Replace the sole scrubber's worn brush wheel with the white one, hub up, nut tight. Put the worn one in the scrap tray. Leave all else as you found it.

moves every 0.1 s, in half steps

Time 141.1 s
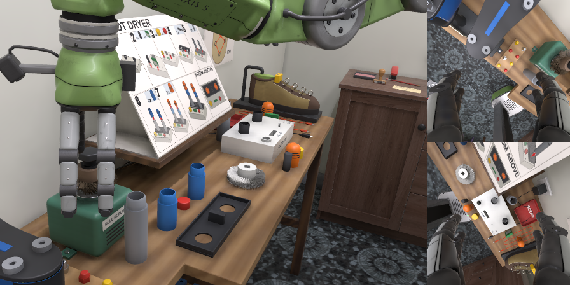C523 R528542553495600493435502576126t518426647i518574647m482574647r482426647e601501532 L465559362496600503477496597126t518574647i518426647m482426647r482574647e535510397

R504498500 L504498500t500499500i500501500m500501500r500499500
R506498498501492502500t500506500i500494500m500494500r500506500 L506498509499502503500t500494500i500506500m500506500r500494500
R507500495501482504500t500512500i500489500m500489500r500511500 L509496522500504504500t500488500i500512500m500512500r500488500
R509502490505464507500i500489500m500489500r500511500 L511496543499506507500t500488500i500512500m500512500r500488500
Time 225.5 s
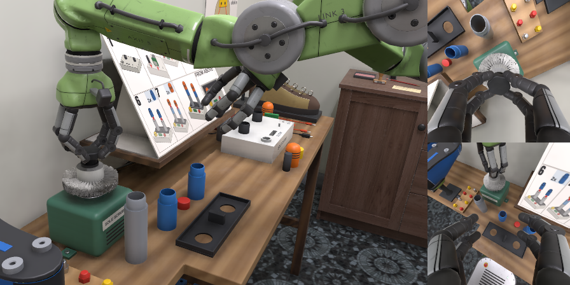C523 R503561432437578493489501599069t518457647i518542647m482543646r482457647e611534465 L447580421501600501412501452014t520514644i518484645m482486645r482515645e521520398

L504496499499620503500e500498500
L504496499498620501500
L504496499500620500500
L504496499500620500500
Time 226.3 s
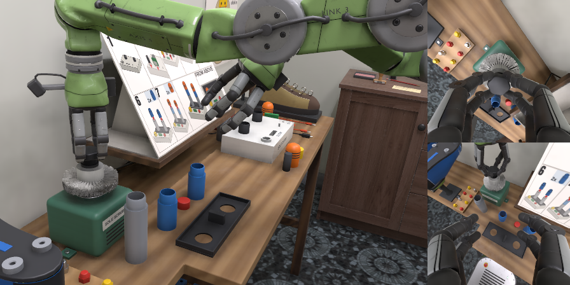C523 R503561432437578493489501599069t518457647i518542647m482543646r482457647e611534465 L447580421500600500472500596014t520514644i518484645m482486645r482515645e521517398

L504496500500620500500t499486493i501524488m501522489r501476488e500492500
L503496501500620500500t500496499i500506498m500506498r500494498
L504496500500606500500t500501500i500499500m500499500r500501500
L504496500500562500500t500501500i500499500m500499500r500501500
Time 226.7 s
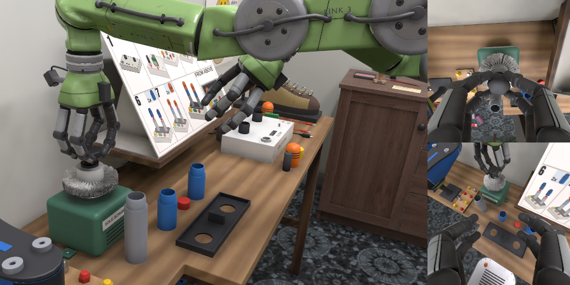C523 R503561432437578493489501599069t518457647i518542647m482543646r482457647e611534465 L447580421500600500554500584017t520516645i518483646m482485645r482517645e521515398

L503496501500522500500t499502500i500499500m500499500r500501500
Lt499502500i500499500m500498500r500502500
L504498500500484500500t499504500i500498500m500497500r500503500
L504498500500440500500i500497499m500497499r500503499
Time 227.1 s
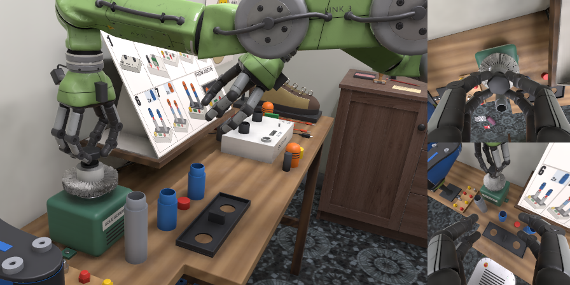C523 R503561432437578493489501599069t518457647i518542647m482543646r482457647e611534465 L447580421500600500558500581022t520519645i518480646m482482646r482519645e521515399

L503498501500400500500t500503499m500497499
L502498499500382500500t500500499m500499500r500501500
L504498499500378500500t500499500i500499500m500498500
L504498499500378500500t500501501i500498501m500497501r500502501
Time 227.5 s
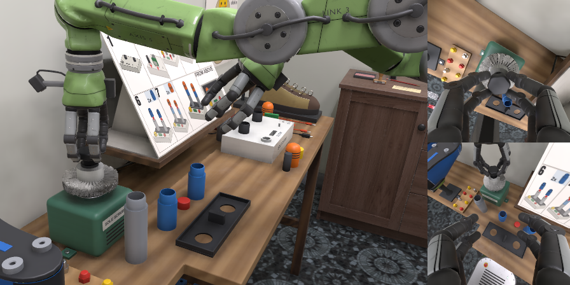C523 R503561432437578493489501599069t518457647i518542647m482543646r482457647e611534465 L447580421500600500481500598026t520520644i518478645m482479645r482521645e521517398

L503498501500380500500t499503502m500497501r500503501
L503498501500380500500i500498501m500497501r500503501
L504498500498380501500t499503501i500498501m500498501
L504498500498380501500m500498501
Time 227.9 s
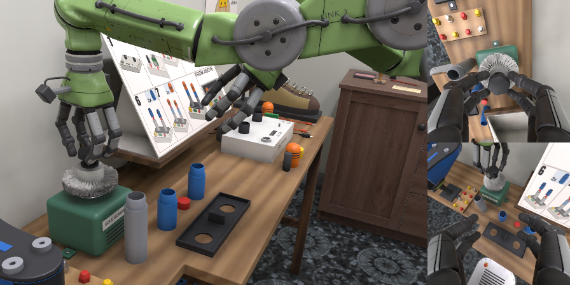C523 R503561432437578493489501599069t518457647i518542647m482543646r482457647e611534465 L447580421500600500412500547031t519523646i518476646m482476646r482524646e521519398

L503498501500380500500r500501501
L503498501500378500500
L502496499500378500500
L504498500500380500500
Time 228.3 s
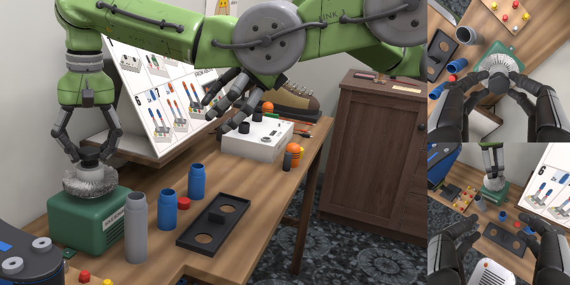C523 R503561432437578493489501599069t518457647i518542647m482543646r482457647e611534465 L447580421500600500408500460033t518524646i518475647m482475647r482525647e521520399

L504498500500380500500
L503498501500380500500
L502498499500378500500
L502498499500378500500
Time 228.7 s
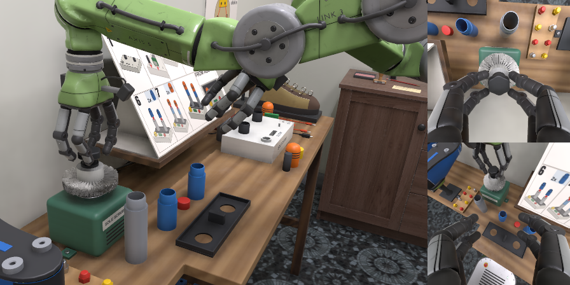C523 R503561432437578493489501599069t518457647i518542647m482543646r482457647e611534465 L447580421500600500473500404033t518524646i518475647m482475647r482525647e521522399

L504498499500380500500
L504498500500380500500
L503496501500380500500
L503498501500380500500
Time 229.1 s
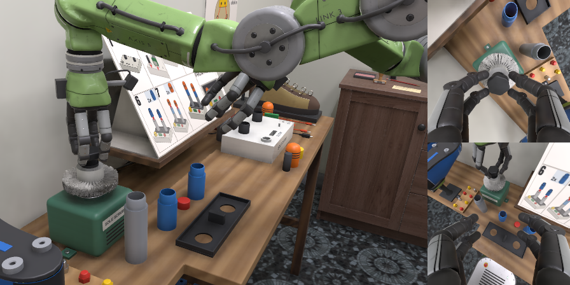C523 R503561432437578493489501599069t518457647i518542647m482543646r482457647e611534465 L447580421500600500558500419033t518524646i518475647m482475647r482525647e521522399

L504498499500378500500t500497501i500504500m500504500r500496500
L504498500500378500500t500492501i500509500m500510500r500490500
L503498501501394502500t500499500i500503499m500504499r500496499
L503498501501440502500t500490497i500516495m500516495r500484495
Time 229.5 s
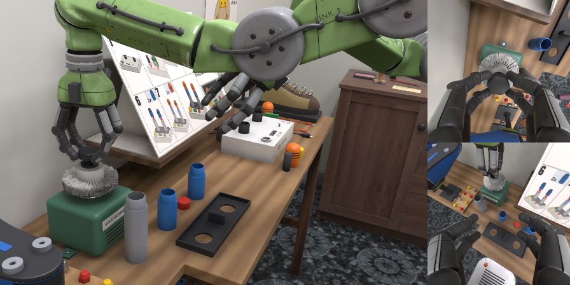C523 R503561432437578493489501599069t518457647i518542647m482543646r482457647e611534465 L447580421500600500600500491023t518519647i518481647m482481647r482519647e521523399

L504498499500480500500t500481491i500528487m500528486r500472486
Lt500471486i500539478m500540477r500461477
Lt500474487i500538478m500537479
L504496500t499479490i500532483m500530484r500468483
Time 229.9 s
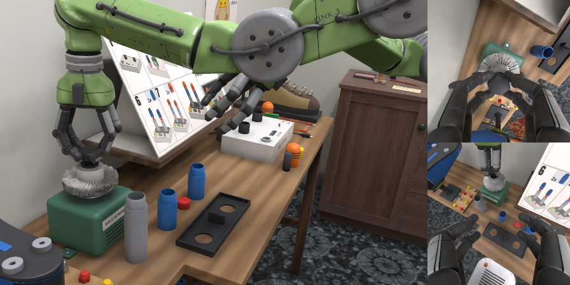C523 R503561432437578493489501599069t518457647i518542647m482543646r482457647e611534465 L447580421500600500600500500015t520515645i518484645m482486645r482515645e521523398

Lt499484493i500527487m500525488r500473487
L504496500500516500500m500524488r500474487
L504496500500560500500t499482492i500530485m500527486r500471485
L504496500500600500500t499479490i500533482m500531483r500467482
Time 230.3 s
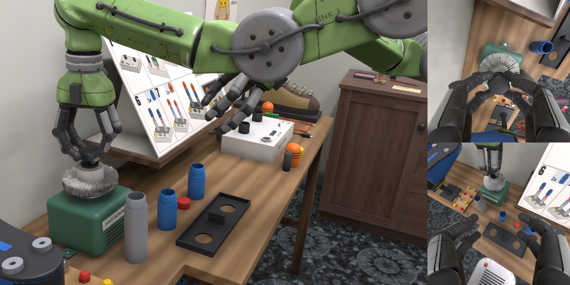C523 R503561432437578493489501599069t518457647i518542647m482543646r482457647e611534465 L447580421500600500598500481015t520515645i518484645m482486645r482515645e521523398

L504496500500618500500t498477488i500537478m500534480r500464479
L504496500500620500500t498477487m500534479r500464478
L504496500500622500500
L506496500499622503500
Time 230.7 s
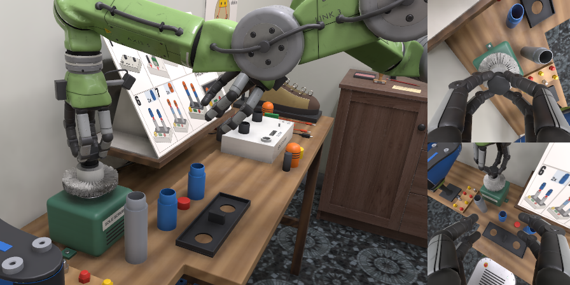C523 R503561432437578493489501599069t518457647i518542647m482543646r482457647e611534465 L447580421500600500548500412014t519515645i518484645m482486645r482515645e521522398

L506496500501620502500
L504496500500620500500
L504496500498622501500
L506496500498622501500
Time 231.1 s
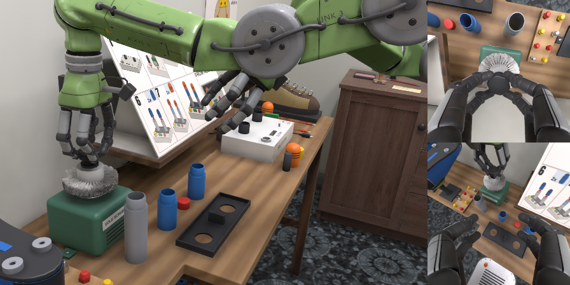C523 R503561432437578493489501599069t518457647i518542647m482543646r482457647e611534465 L447580421500600501462500408014t519515645i518484645m482486645r482515645e521521398

L506496500500620500500
L504496500500620500500
L504496499500622500500
L504496499500622500500
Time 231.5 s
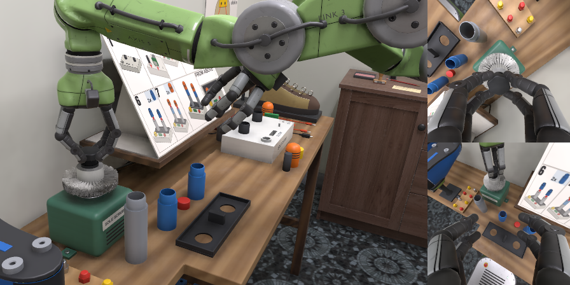C523 R503561432437578493489501599069t518457647i518542647m482543646r482457647e611534465 L447580421501600500404501473014t519515645i518484645m482486645r482515645e521520398

L504496499501620502500e500498500
Re497494499 L504496499501620502500e500500500
L504496499498620501500
L504496499498622501500t498477488i501537477m501534479r501464478
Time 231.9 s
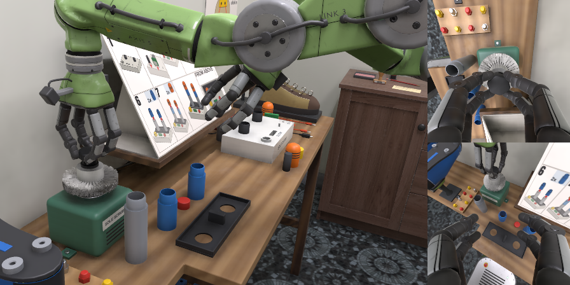C523 R503561432437578493489501599069t518457647i518542647m482543646r482457647e611533465 L447580421501600500412500548014t519515645i518484645m482486645r482515645e521519399

L504496499500622500500
L504496499502620499500i501537477m501534479r501464478
L504496499500622500500i501537478m501534480r501464479
L504496500501622502500t499485493i501526487m501524488r501475488
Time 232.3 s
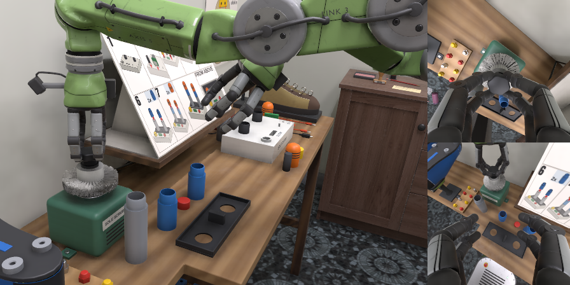C523 R503561432437578493489501599069t518457647i518542647m482543646r482457647e611533465 L447580421500600499494501600014t519515645i518484645m482486645r482515645e521517399

L504496500500620500500t500496499i500507498m500506498r500494498
L504496500500606500500t500501500i500499500m500499500r500501500
L504496500500562500500t500501500i500499500m500499500r500501500
Lt499502500i500499500m500499500r500501500
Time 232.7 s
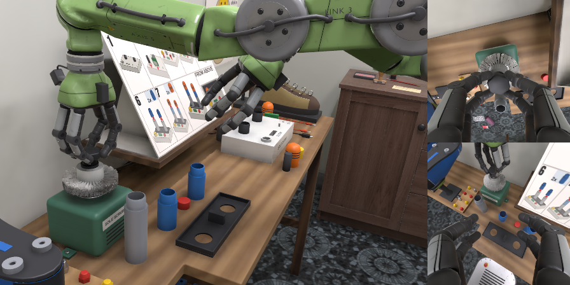C523 R503561432437578493489501599069t518457647i518542647m482543646r482457647e611533465 L447580421500600500561500580019t520517645i518481646m482484646r482517646e522515399

L503498501t499502500i500499500m500498500r500501500
L503498501500484500500t499506500i500496500m500494500r500506500
L503498501500440500500t499507500i500494500m500491500r500508500
L503498501500400500500t499508501i500494501m500491501r500508501
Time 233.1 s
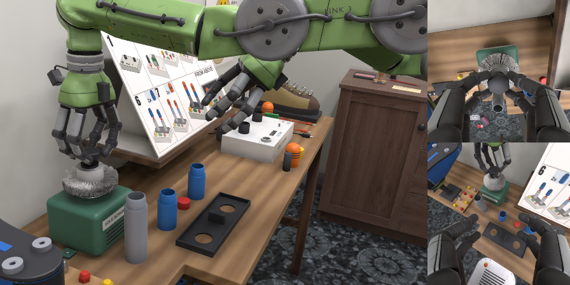C523 R503561432437578493489501599069t518457647i518542647m482543646r482457647e611533465 L447580421500600500545500589028t519522645i518478646m482479646r482521646e521516399

L502498499500382500500t499503501i500497501m500495501r500504501
L504498499500380500500m500499501
L504498499500380500500
L504498500500378500500
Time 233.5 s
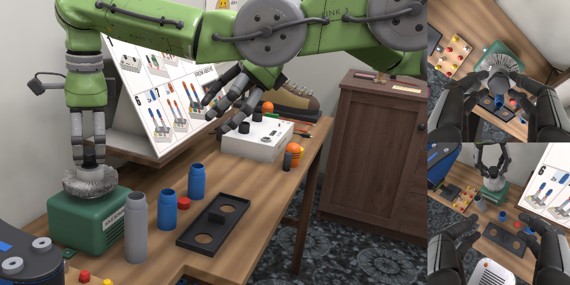C523 R503561432437578493489501599069t518457647i518542647m482543646r482457647e611533465 L447580421501600500460500592035t518525646i518475647m482474647r482525647e521518399

L503498501500378500500
L503498501500380500500
L504498500498380501500
L504498500498380501500
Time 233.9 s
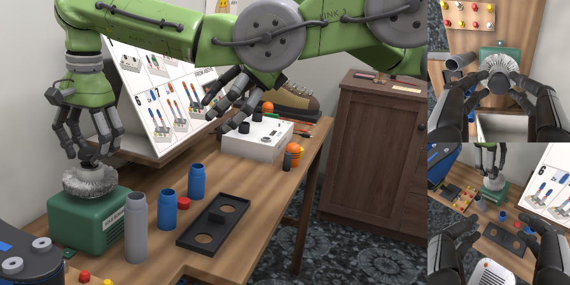C523 R503561432437578493489501599069t518457647i518542647m482543646r482457647e611533465 L447580421501600500403500526034t518525646i518475647m482475647r482525647e521520398

L503498501500380500500
L502496499500378500500
L502496499500380500500
L504498500500380500500
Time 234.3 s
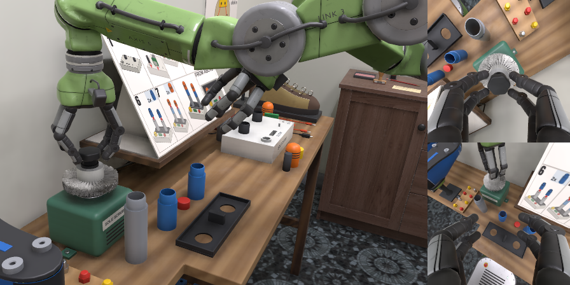C523 R503561432437578493489501599069t518457647i518542647m482543646r482457647e611533465 L447580421500600500413500451034t518525646i518475647m482475647r482525647e521521398

L504498500500378500500
L503498501500380500500
L502498499500380500500
L504498499500380500500
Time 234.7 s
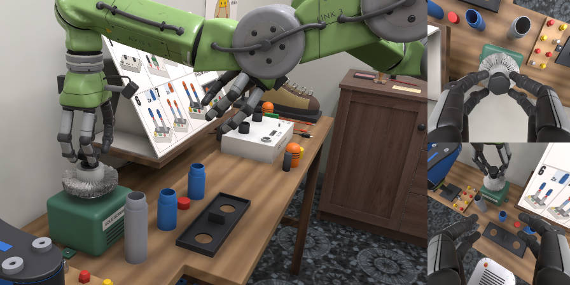C523 R503561432437578493489501599069t518457647i518542647m482543646r482457647e611533465 L447580421500600500495500400034t518525646i518475647m482475647r482525647e521522398

L504498499500380500500
L503498501500380500500
L503498501500380500500
L503496501500378500500t500496500i500505500m500504500r500496500
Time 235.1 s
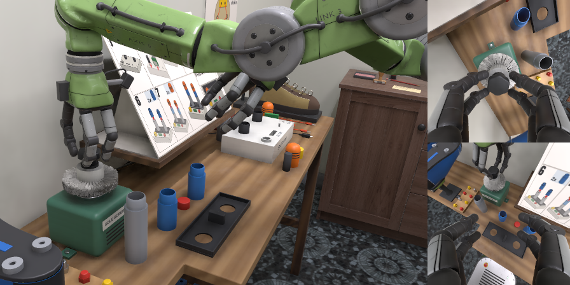C523 R503561432437578493489501599069t518457647i518542647m482543646r482457647e611533465 L447580421500600500567500426034t518525646i518475647m482475647r482525647e521522398

L504498500500380500500t500491500i500510500m500510500r500490500
L504498500500394500500t500488500i500511500m500512500r500488500
L504498500500438500500t500495498i500509497m500509497r500491497
Lt500488494i500520490m500521490r500481491
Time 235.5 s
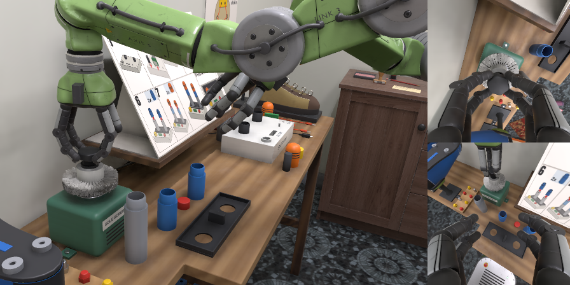C523 R503561432437578493489501599069t518457647i518542647m482543646r482457647e611533465 L447580421500600500600500499019t518517647i518482648m482481648r482518647e521523399

Lt500479488i500534480m500534480r500468481
Lt500475487i500538477m500538477r500464479
Li500536479
Lt499478489m500536479
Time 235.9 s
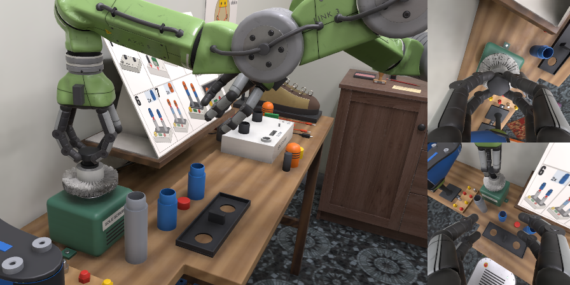C523 R503561432437578493489501599069t518457647i518542647m482543646r482457647e611533465 L447580421500600500600500500013t519514644i518485645m482484645r482515645e521523399

L504494499501514502500t499479489
L504494499501554502500
L504494499498592501500
L504496500498610501500
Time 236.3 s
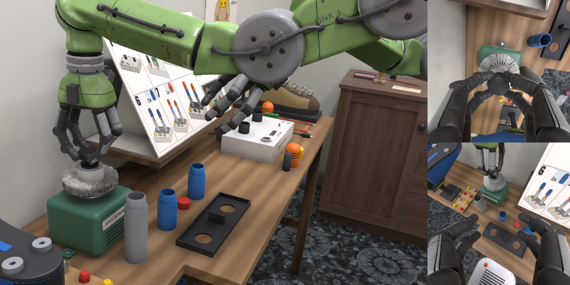C523 R503561432437578493489501599069t518457647i518542647m482543646r482457647e611533465 L447580421500600500594500465013t519514644i518485645m482484645r482515645e521523398

L504496500500612500500
L504494499500612500500
L504494499500612500500
L504494500500612500500
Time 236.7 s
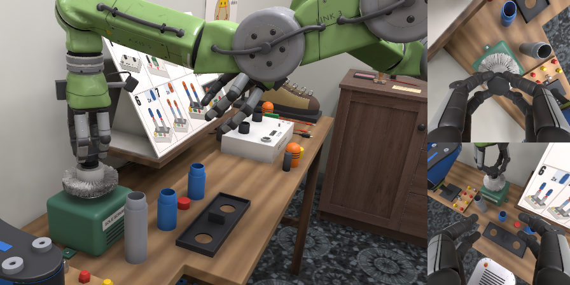C523 R503561432437578493489501599069t518457647i518542647m482543646r482457647e611533465 L447580421500600500537500407013t519514644i518485645m482484645r482515645e521522398

L504494500500610500500
L504496500500610500500
L504494500500610500500
L504494500500610500500
